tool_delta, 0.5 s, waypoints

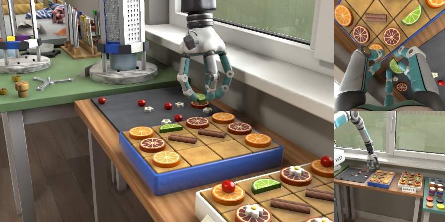R 85 300 914, 7 97 -21, -30 22 93, 47, tips 0 -32 147, 30 -10 146, 19 25 146, -19 25 146, -29 -10 146. Base. Camera 400, 0 35 94, 100 1 0

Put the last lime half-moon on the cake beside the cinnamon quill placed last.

R512454507500509541498t500500501i501500500m497501499r503500500l500500500 B500500500
